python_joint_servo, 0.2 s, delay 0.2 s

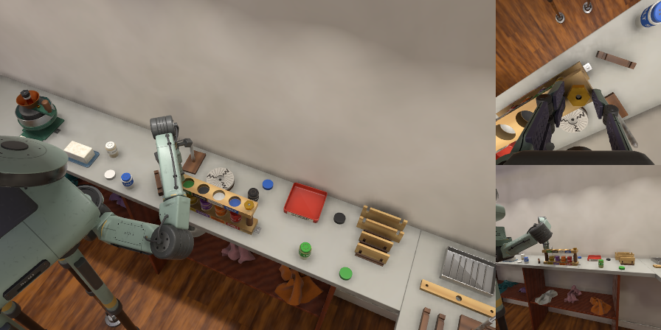R joints 82 107 -57 125 124 -105 -110, 534 -76 162, 0 0 -100, 30 95 0, 44. Torso joints 614. Base. Camera 13 -867 1405, 46 39 -80, 64 -77 -1
arm.servo_j([1.431, 1.874, -1.000, 2.181, 2.162, -1.827, -1.921])
arm.gripper.move(0.044)
torso.move(0.614)
base.move(0.000, 0.000, 0.000)

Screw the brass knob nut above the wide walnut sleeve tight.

arm.servo_j([1.429, 1.869, -0.999, 2.182, 2.160, -1.830, -2.335])
arm.gripper.move(0.025)
